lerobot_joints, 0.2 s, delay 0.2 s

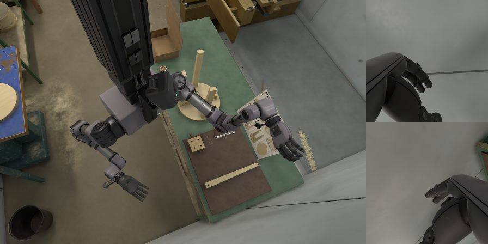R joints -50 15 135 0 25 -172, 310 -285 1244, 53 17 83, 81 18 -56, 96, tips 15 -12 123, 26 105 124, 5 106 125, -16 106 122, -40 102 103. L joints 63 15 106 32 -77 -58, 674 307 1579, 93 23 -29, -35 83 -43, 44, tips 15 -17 124, 23 -76 125, 5 -77 125, -13 -77 122, -34 -77 109. Torso joints 609. Base. Camera 516 -221 2409, -26 30 -92, 67 74 5
{"right_j1.pos": -49.9, "right_j2.pos": 15.2, "right_j3.pos": 134.6, "right_j4.pos": 0.1, "right_j5.pos": 25.5, "right_j6.pos": -172.3, "right_grip.pos": 100, "right_thumb_x.pos": 15.1, "right_thumb_y.pos": -12.1, "right_thumb_z.pos": 123.1, "right_index_x.pos": 25.9, "right_index_y.pos": 105.4, "right_index_z.pos": 124.4, "right_middle_x.pos": 5.0, "right_middle_y.pos": 106.3, "right_middle_z.pos": 125.3, "right_ring_x.pos": -16.1, "right_ring_y.pos": 106.2, "right_ring_z.pos": 121.7, "right_little_x.pos": -39.7, "right_little_y.pos": 102.0, "right_little_z.pos": 103.2, "left_j1.pos": 63.1, "left_j2.pos": 14.8, "left_j3.pos": 106.1, "left_j4.pos": 32.2, "left_j5.pos": -76.5, "left_j6.pos": -58.2, "left_grip.pos": 46, "left_thumb_x.pos": 14.9, "left_thumb_y.pos": -17.1, "left_thumb_z.pos": 124.3, "left_index_x.pos": 23.1, "left_index_y.pos": -76.3, "left_index_z.pos": 125.0, "left_middle_x.pos": 5.0, "left_middle_y.pos": -76.6, "left_middle_z.pos": 125.3, "left_ring_x.pos": -13.4, "left_ring_y.pos": -76.6, "left_ring_z.pos": 121.7, "left_little_x.pos": -34.3, "left_little_y.pos": -76.7, "left_little_z.pos": 109.1, "t1.pos": 608.6, "forward.pos": 0.0, "left.pos": 0.0, "turn_left.pos": 0.0}

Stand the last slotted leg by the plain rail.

{"right_j1.pos": -49.9, "right_j2.pos": 15.3, "right_j3.pos": 134.6, "right_j4.pos": 0.2, "right_j5.pos": 25.5, "right_j6.pos": -172.4, "right_grip.pos": 100, "right_thumb_x.pos": 15.0, "right_thumb_y.pos": -12.0, "right_thumb_z.pos": 123.1, "right_index_x.pos": 25.9, "right_index_y.pos": 105.4, "right_index_z.pos": 124.5, "right_middle_x.pos": 5.0, "right_middle_y.pos": 106.3, "right_middle_z.pos": 125.3, "right_ring_x.pos": -16.1, "right_ring_y.pos": 106.2, "right_ring_z.pos": 121.8, "right_little_x.pos": -39.7, "right_little_y.pos": 102.0, "right_little_z.pos": 103.2, "left_j1.pos": 54.0, "left_j2.pos": 16.3, "left_j3.pos": 109.2, "left_j4.pos": 34.4, "left_j5.pos": -82.1, "left_j6.pos": -45.6, "left_grip.pos": 46, "left_thumb_x.pos": 14.6, "left_thumb_y.pos": -16.8, "left_thumb_z.pos": 124.4, "left_index_x.pos": 23.3, "left_index_y.pos": -76.9, "left_index_z.pos": 125.5, "left_middle_x.pos": 5.0, "left_middle_y.pos": -76.8, "left_middle_z.pos": 125.2, "left_ring_x.pos": -13.6, "left_ring_y.pos": -76.1, "left_ring_z.pos": 121.7, "left_little_x.pos": -34.2, "left_little_y.pos": -76.8, "left_little_z.pos": 109.1, "t1.pos": 608.6, "forward.pos": -0.3, "left.pos": -0.1, "turn_left.pos": 0.0}
